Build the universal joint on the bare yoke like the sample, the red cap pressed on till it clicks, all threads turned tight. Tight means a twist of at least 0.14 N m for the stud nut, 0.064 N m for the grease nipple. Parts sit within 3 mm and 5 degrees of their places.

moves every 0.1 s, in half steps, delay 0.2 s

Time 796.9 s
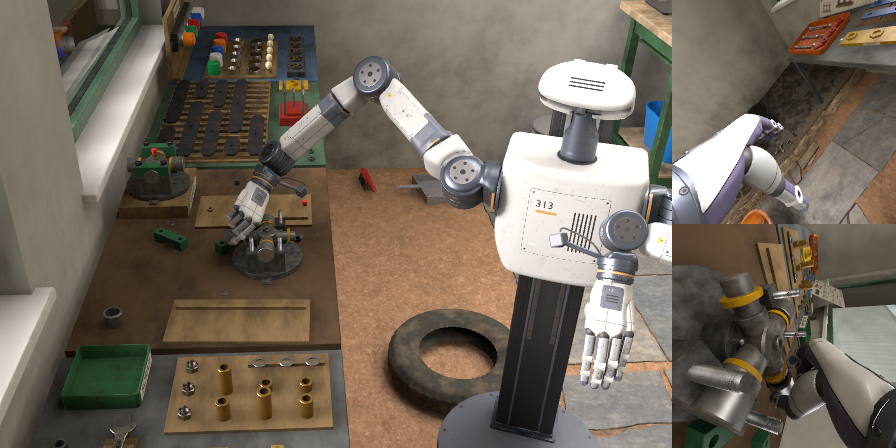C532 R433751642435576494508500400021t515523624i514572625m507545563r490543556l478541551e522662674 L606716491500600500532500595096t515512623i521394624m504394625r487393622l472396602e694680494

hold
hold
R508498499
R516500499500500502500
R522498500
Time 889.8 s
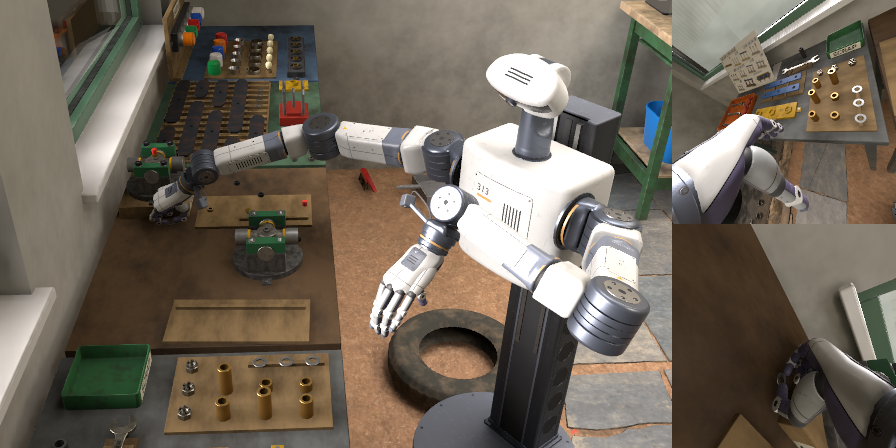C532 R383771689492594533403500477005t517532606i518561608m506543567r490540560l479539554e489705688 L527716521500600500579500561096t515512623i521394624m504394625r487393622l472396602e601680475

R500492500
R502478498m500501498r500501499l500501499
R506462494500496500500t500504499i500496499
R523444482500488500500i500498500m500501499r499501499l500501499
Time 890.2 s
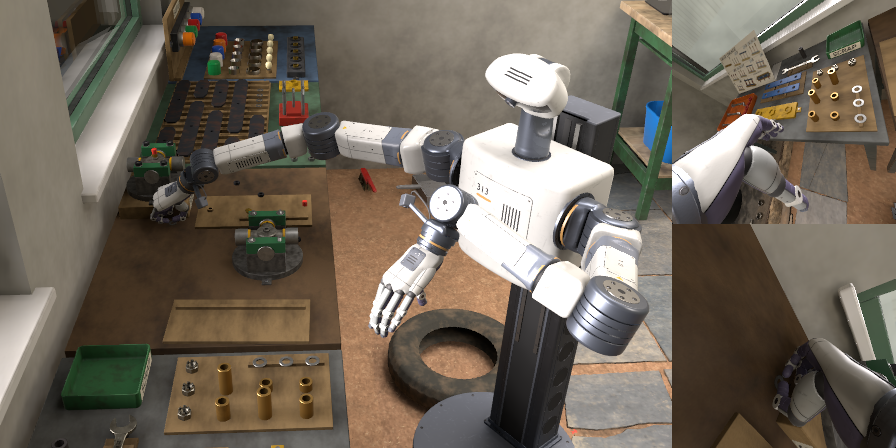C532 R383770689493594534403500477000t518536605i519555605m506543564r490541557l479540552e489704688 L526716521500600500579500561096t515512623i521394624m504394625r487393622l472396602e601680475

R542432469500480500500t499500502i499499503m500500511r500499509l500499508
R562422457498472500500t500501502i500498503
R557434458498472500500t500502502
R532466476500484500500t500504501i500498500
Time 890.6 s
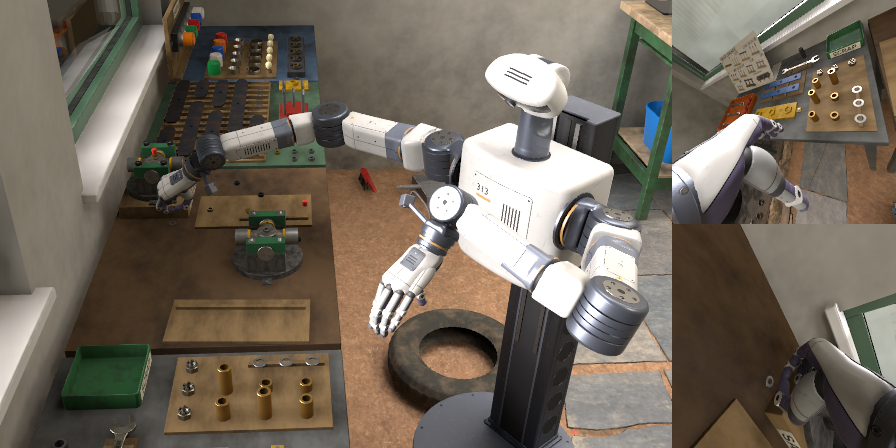C532 R390758684489594533406500467000t518538605i519553607m507543569r490540562l479539556e494700696 L526716521500600500579500561096t515512623i521394624m504394625r487393622l472396602e601680475

R507492492t500504500
Rt500502498i501497498
Ri501496498m500500498r500500497l501500498
Rm500500497
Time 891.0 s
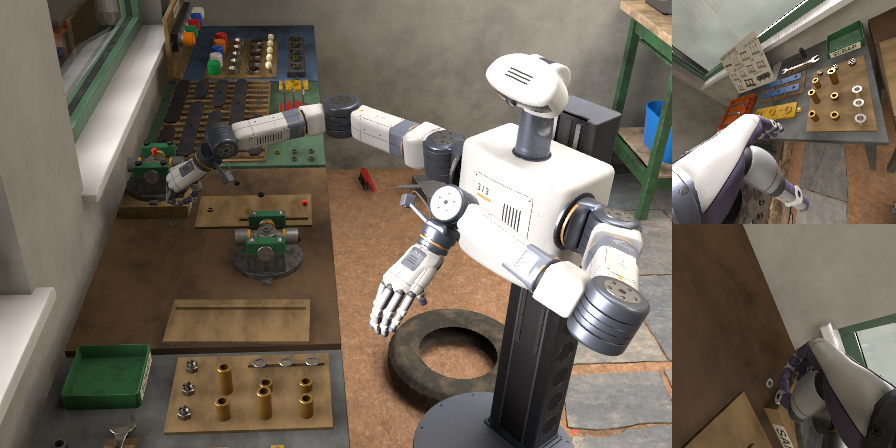C532 R395751680485594531409500458000t518541607i519553608m507544574r490540566l478539560e501697703 L526716521500600500579500561096t515512623i521394624m504394625r487393622l472396602e601680475

Rt500502499
Rt500500501i499500502l500500499
Rt501493509i497514513
Rt499470518i496536518m500500502r500500501
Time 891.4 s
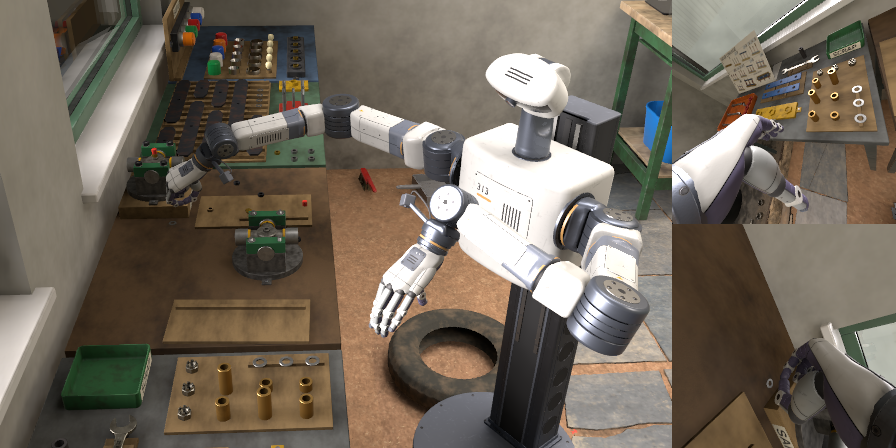C532 R395751680485594531409500458000t518540606i519551608m507544571r490540563l479539558e501697703 L526716521500600500579500561096t515512623i521394624m504394625r487393622l472396602e601680475

Rt497457516i497544512r500500502l500500501
Rt499459506i499536501m500500503l500500502
Rt499478498r500500502
Rt499491497i500508498
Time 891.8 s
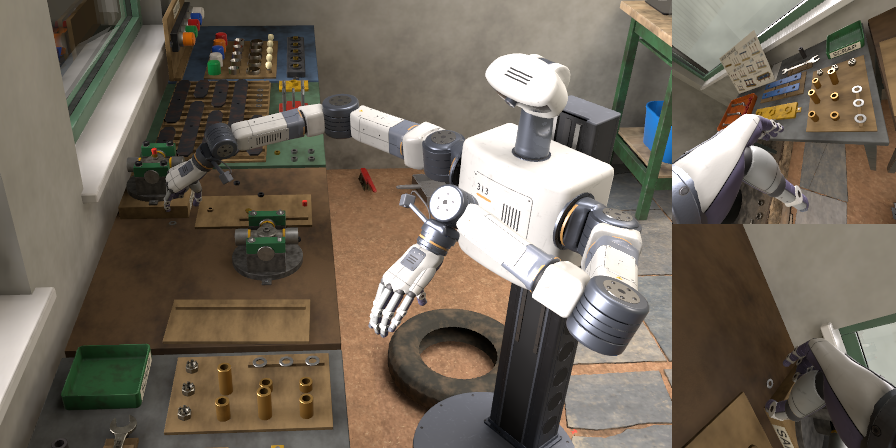C532 R395751680485594531409500458050t516503626i515593626m507544573r491540564l479539558e501697703 L526716521500600500579500561096t515512623i521394624m504394625r487393622l472396602e601680475

Rl500500501
hold
Rt500499500
R498500502500502502500t500515502i500486502
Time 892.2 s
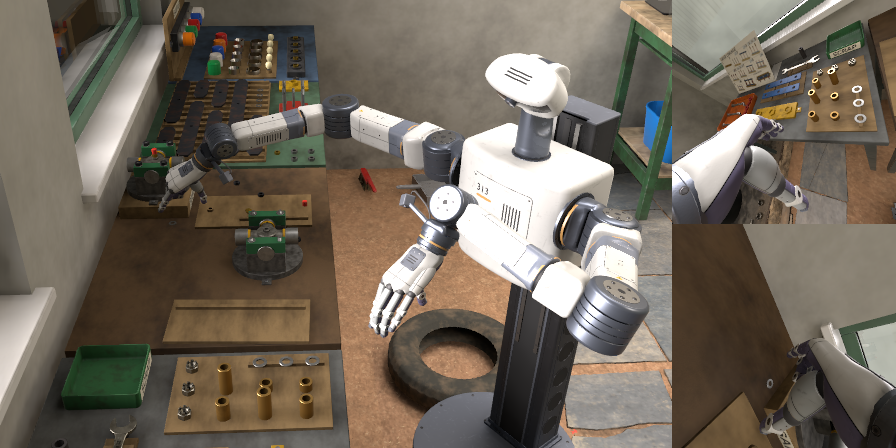C532 R395751680485594531409500458071t515489623i515606624m507544574r491540566l479539560e501697703 L526716521500600500579500561096t515512623i521394624m504394625r487393622l472396602e601680475

R490502505497506508500t500519502i500482502
R479504508493514513500i500485501
R465506515490524523500t500501500i500499500
R452508520489530533500t501514500i501486500m500500498r500500499l500500499
R446512522491534537500t500502500i501500500m499500500r499500500l501500500
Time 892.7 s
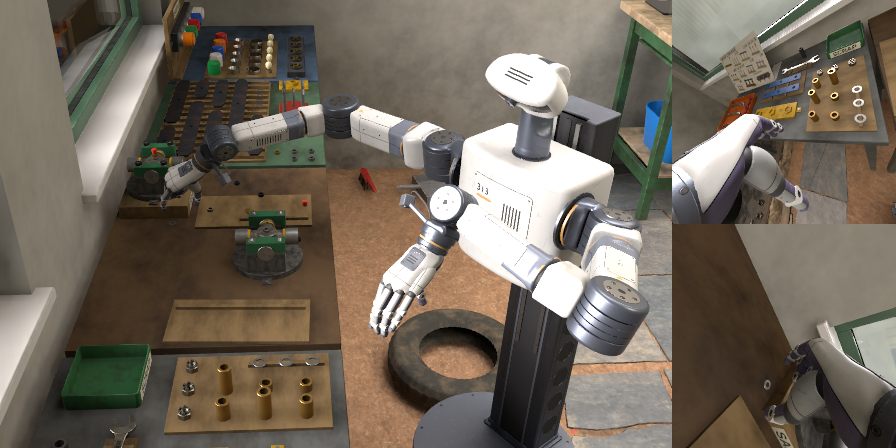C532 R393751681482594530407494463046t515505625i515588626m507544574r491540566l479539560e500697703 L526716521500600500579500561096t515512623i521394624m504394625r487393622l472396602e601680475

R448512520491532537500t501517498i501486499m500500499r500500499l500500499
R457518515494528532500t500497499i500503499m500500501r500500501l500500501
R469522512498520524500
R484520503499510514500i499506500
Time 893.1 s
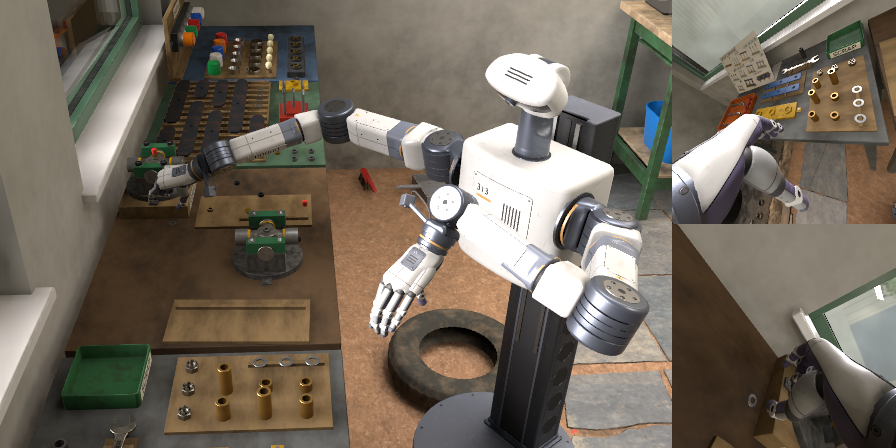C532 R382753685466589529406469486035t515513625i516582626m506544573r490540566l479539559e498700700 L526716521500600500579500561096t515512623i521394624m504394625r487393622l472396602e601680475

R494516502500504506500
hold
hold
hold
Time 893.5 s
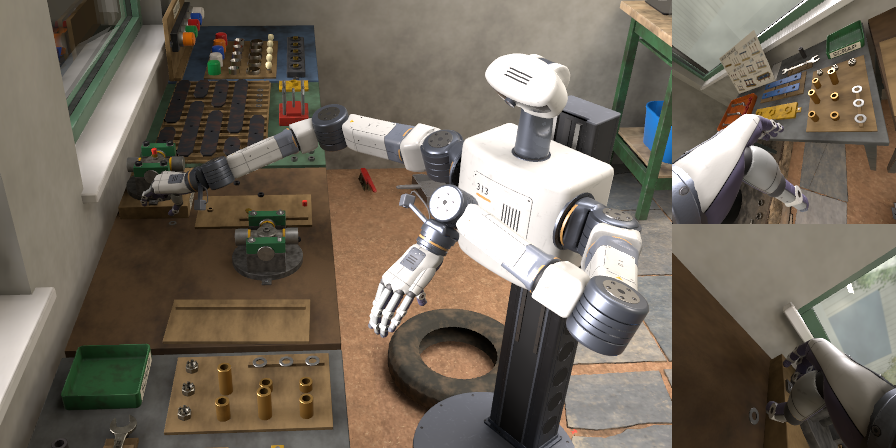C532 R377757686459585532409458495040t515509624i515584625m506544574r490540566l479539560e495703696 L526716521500600500579500561096t515512623i521394624m504394625r487393622l472396602e601680475

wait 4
R500510500
R500522500
R500528500500502500500
R500526500
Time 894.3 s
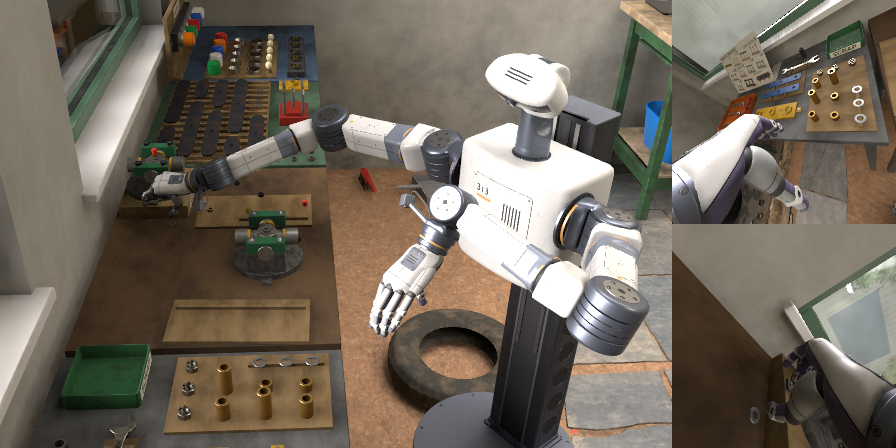C532 R377758687459585532409458495040t515509624i515584625m506544574r490540566l479539560e495703696 L526716521500600500579500561096t515512623i521394624m504394625r487393622l472396602e601680475

R500522500
R500514500
hold
R498510502t501498501
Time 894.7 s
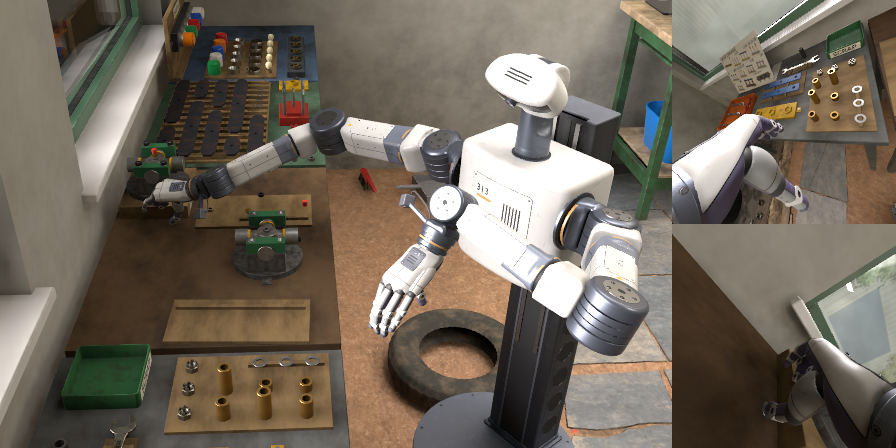C532 R377763687459585532409458496040t515510624i515584625m506544574r490540566l479539560e494705695 L526716521500600500579500561096t515512623i521394624m504394625r487393622l472396602e601680475

hold
hold
R498508498t502497501
R501506492t502496501
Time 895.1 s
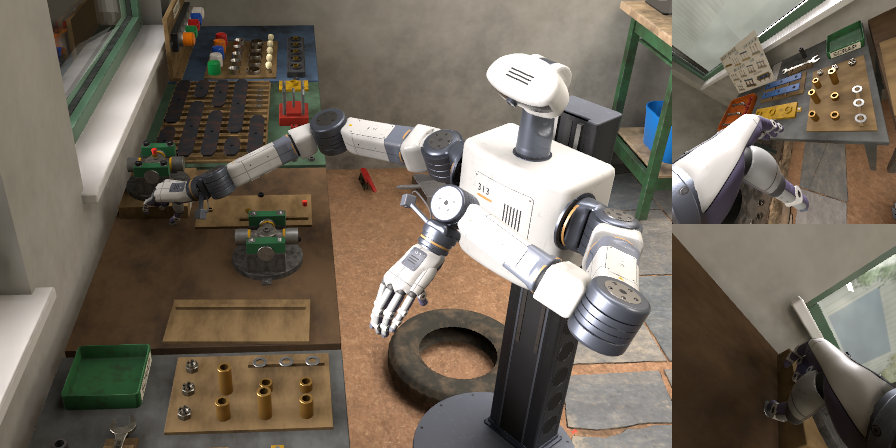C532 R377763686459585532409458496038t514511624i515584625m506544574r490540566l479539560e494705695 L527716521500600500579500561096t515512623i521394624m504394625r487393622l472396602e601680475

R504506480
R508504469t504494500
R511504461t506494500
R511504461t506493500
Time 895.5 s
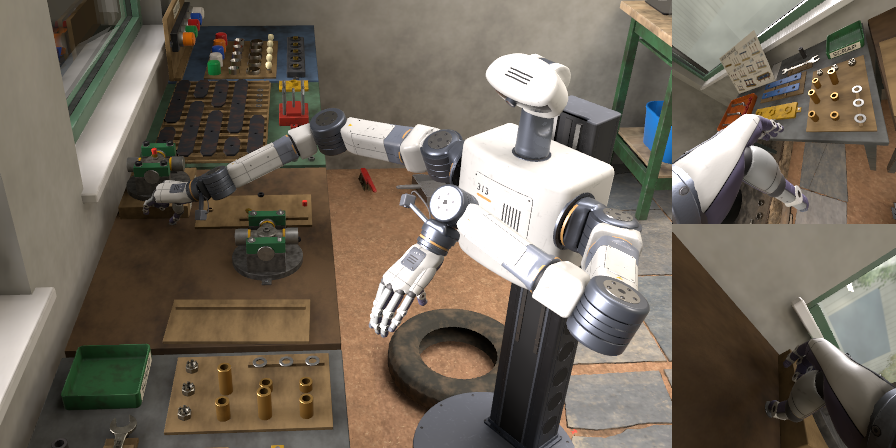C532 R378764685459585533409458496037t512512625i515584625m506544574r490540566l479539560e494705695 L526716521500600500579500561096t515512623i521394624m504394625r487393622l472396602e601680475

R509502465t506494500
R506496470t506495500
R504482480t506495499
R503470492
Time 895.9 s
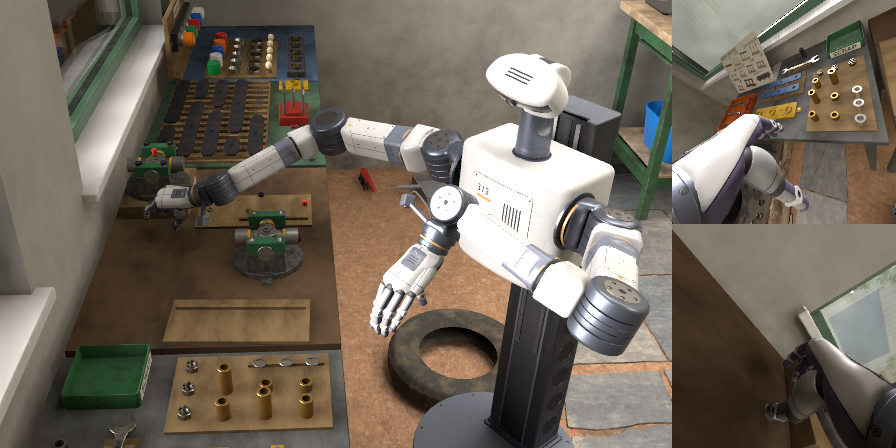C532 R380763677459585532409458496040t513509625i515584625m506544574r490540566l479539560e494705695 L526716521500600500579500561096t515512623i521394624m504394625r487393622l472396602e601680475

R500462500500500502500t499502500
R500466500t496504500
R500480500
Rt498502500
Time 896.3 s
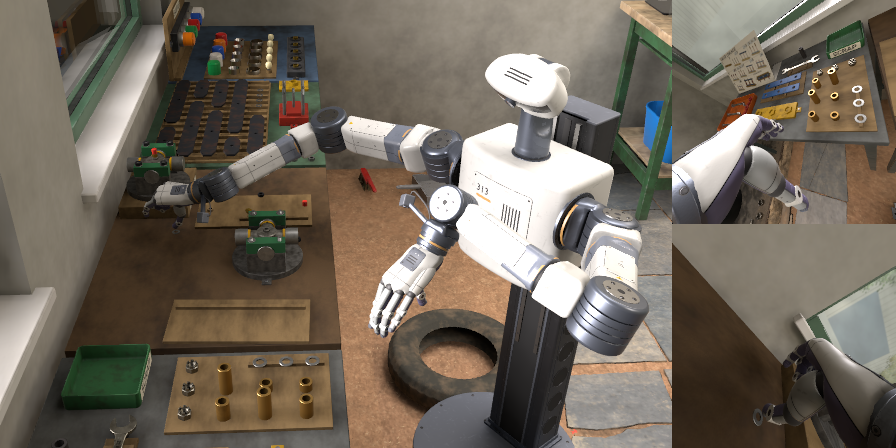C532 R381758675459585532410458496044t519505624i515584625m506544574r490540566l479539560e495703696 L526716521500600500579500561096t515512623i521394624m504394625r487393622l472396602e601680475

hold
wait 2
Rt500498501i500503501
Rt500491501i500510501
Rt500484500i500516499
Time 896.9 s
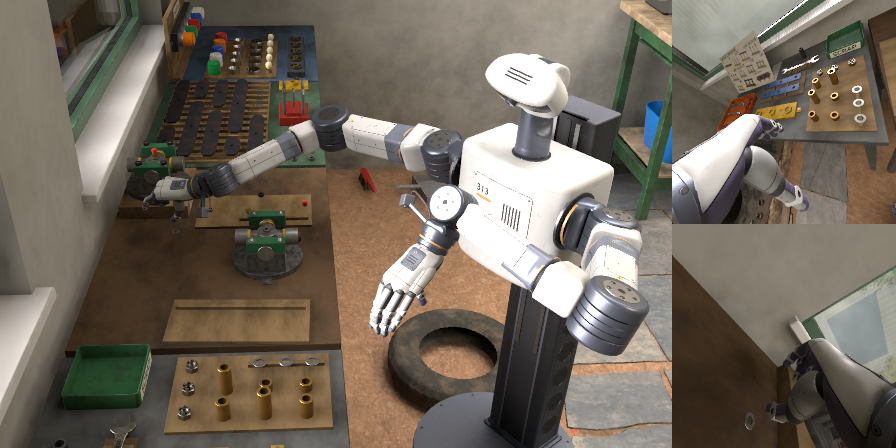C532 R381755675458585532410457496040t515509624i515584625m506544574r490540566l479539560e495703696 L526716521500600500579500561096t515512623i521394624m504394625r487393622l472396602e601680475

Rt500483498i500516497
Rt500488498
hold
hold
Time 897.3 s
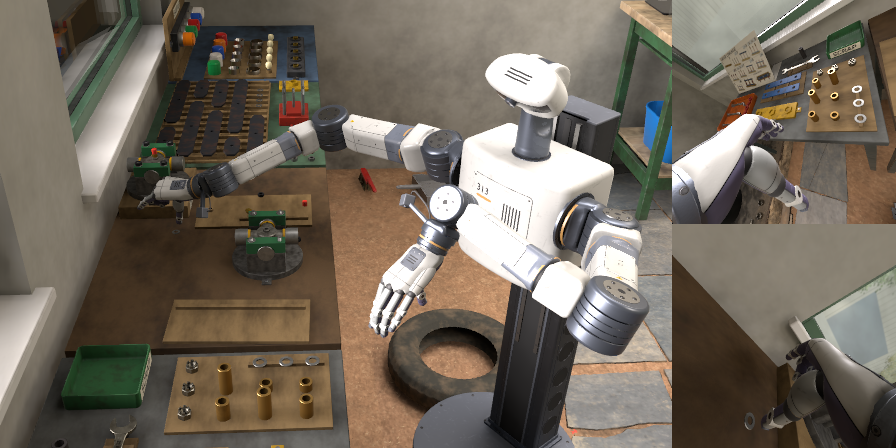C532 R381755675458585532410457496067t515491624i515603624m506544574r490540566l479539560e495703696 L526716521500600500579500561096t515512623i521394624m504394625r487393622l472396602e601680475

hold
hold
hold
hold
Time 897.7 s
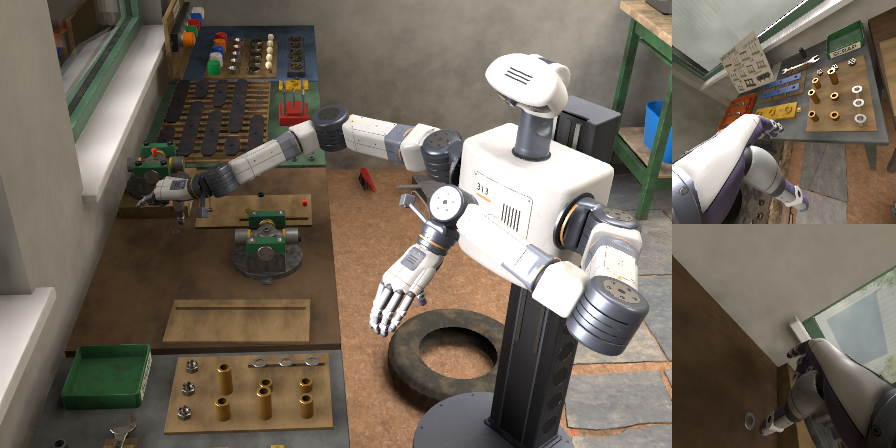C532 R381755675458585532410457496072t515488623i515605623m506544574r490540566l479539560e495703696 L526716521500600500579500561096t515512623i521394624m504394625r487393622l472396602e601680475

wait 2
R502494502496504496500t500516501i500484500
R506488502493510489500t500517499i500482496
R514482505485518483500t500514496i500484491
R522482506480524478500t500510490i501487484
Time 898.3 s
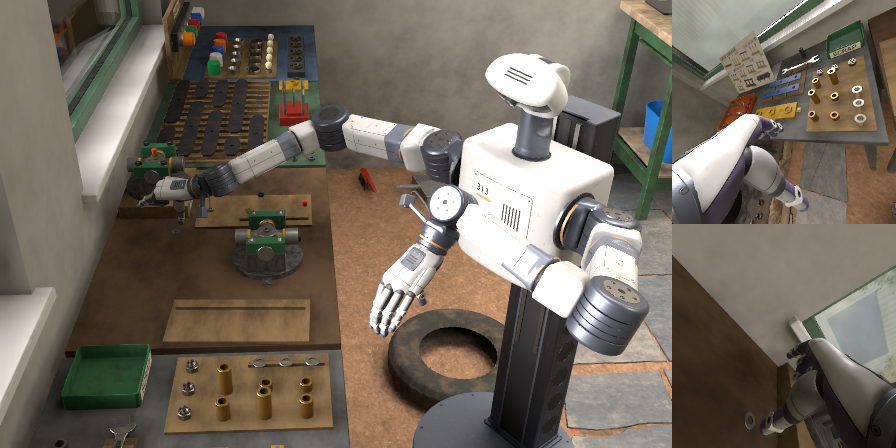C532 R381755675460586532409458497065t515492624i515600624m506544574r490540566l479539560e495703696 L526716521500600500579500561096t515512623i521394624m504394625r487393622l472396602e601680475

R523492508476526476500t501511485i501489488
R521508508474528476500t502512488i502490494
R515524507472528478500t501513493i501492499e487498485
R510536507472528478500e484498479
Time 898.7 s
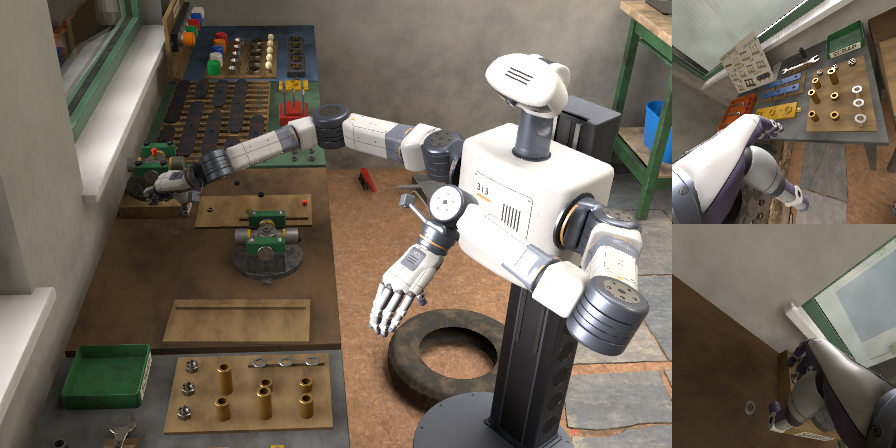C532 R385752676477594524405473517034t516512614i516577609m506544574r490540566l479539560e494701696 L526716521500600500579500561096t515512623i521394624m504394625r487393622l472396602e601680475

R506540506473526482500t500501499i501496499r500500499l500500499
R504540504477522486500t500506497i501490496m500500498r500500497l500500498
R504536504487514491500t500500499i500500501m500499500r499500500l501500500
R502526502494506496500t501500500i500501501m500500501r500500501
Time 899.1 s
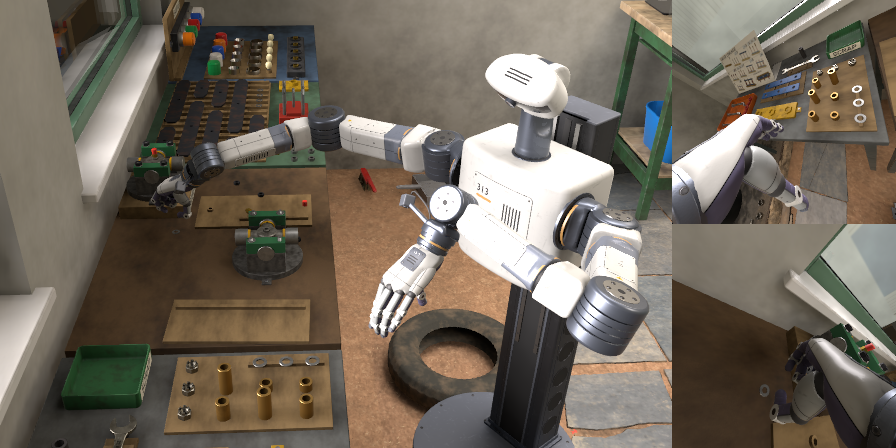C532 R389759677495600507408493539018t516523607i517569607m506544574r490540566l478539560e492701692 L526716521500600500579500561096t515512623i521394624m504394625r487393622l472396602e601680475

Rt500499501i499505502l500500501
R500504502t500500501
hold
hold
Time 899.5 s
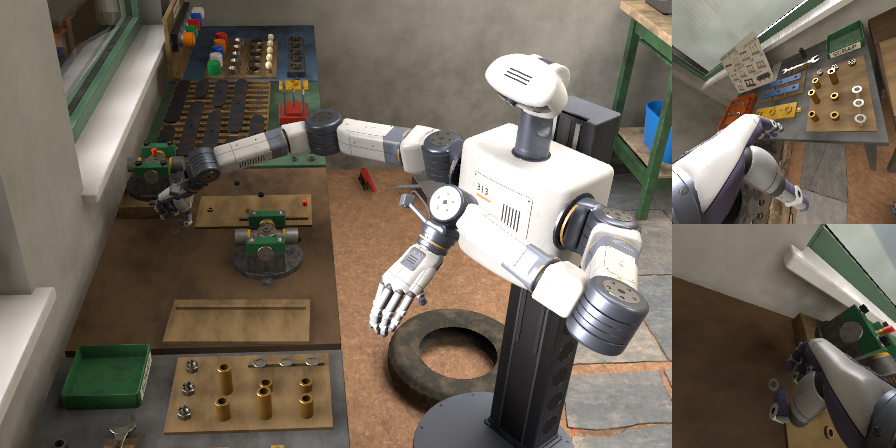C532 R389765677500600500411500546016t517524606i517567608m506544574r490540566l479539560e490703690 L526716521500600500579500561096t515512623i521394624m504394625r487393622l472396602e601680475

hold
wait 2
R502512498
R502524498
R502530498
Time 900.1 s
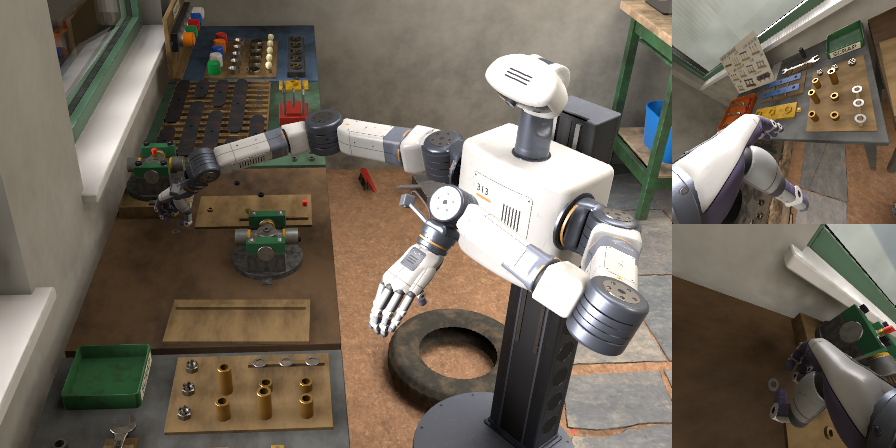C532 R389765677500600500411500545017t517525607i517569608m506544574r490540566l478539560e490703690 L526716521500600500579500561096t515512623i521394624m504394625r487393622l472396602e601680475

R500528498498500500500
R500522498
R500512500
R500506500
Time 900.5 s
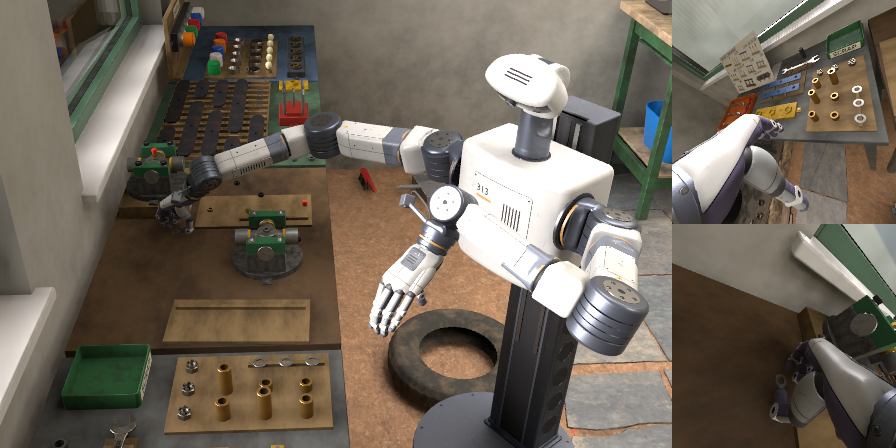C532 R390771677500600500411500545017t517525607i517569608m506544574r490540566l478539560e490705689 L526716521500600500579500561096t515512623i521394624m504394625r487393622l472396602e601680475

hold
hold
Rt501505500i501495500
hold
Ri500495500
